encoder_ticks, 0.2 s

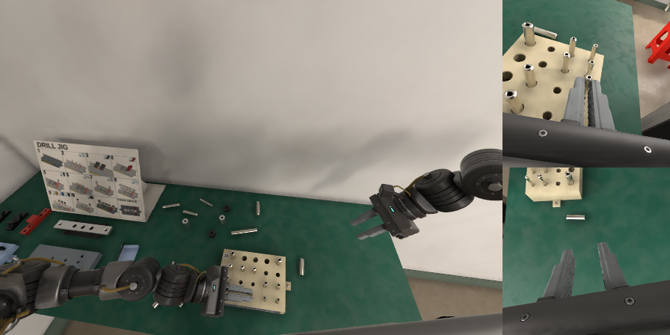R joints 91 80 -107 127 -52 15 -133, 350 -330 210, 0 57 -82, 100 0 0, 30. L joints 37 39 -96 120 -15 -9 32, 240 -4 80, -11 -89 -44, -99 12 0, 7. Torso joints 850. Base. Camera 130 -7 726, 68 -5 -73, -8 -100 0
3079,2962,829,3496,1462,2217,533,30,2468,2496,955,3412,1876,1950,2416,7,850,0,0,2048

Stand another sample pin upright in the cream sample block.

3079,2962,829,3496,1462,2217,533,30,2463,2493,954,3400,1879,1957,2409,0,850,0,0,2048
